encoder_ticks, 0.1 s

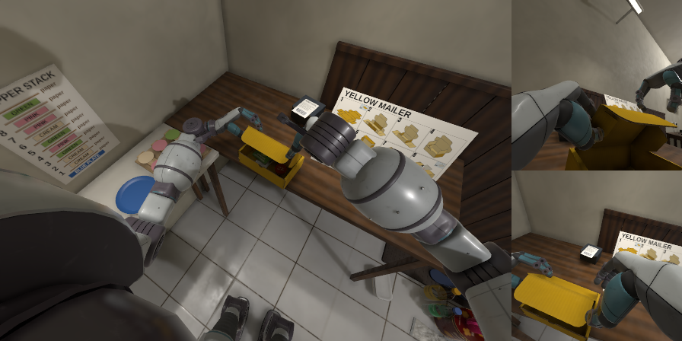R joints 51 29 -60 127 16 -96 91, 559 42 1008, 9 33 -94, 96 -28 0, 61, tips 21 17 153, 30 98 155, 6 99 154. L joints 21 20 4 79 117 -69 -52, 653 206 933, 6 -93 -35, -68 22 -70, 1, tips 21 -41 152, 29 -64 153, 6 -61 153. Torso joints 555. Base. Camera 112 23 1521, 51 18 -84, 34 -94 0
2627,2378,1364,3491,2235,961,3087,61,21,17,153,30,98,155,6,99,154,2292,2278,2088,2948,3376,1258,1458,1,21,-41,152,29,-64,153,6,-61,153,555,0,0,2048

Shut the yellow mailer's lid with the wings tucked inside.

2687,2299,1367,3401,2331,860,3055,61,21,17,153,30,98,155,6,98,155,2293,2278,2087,2945,3375,1257,1456,0,17,-52,148,29,-54,149,6,-55,149,554,0,0,2048
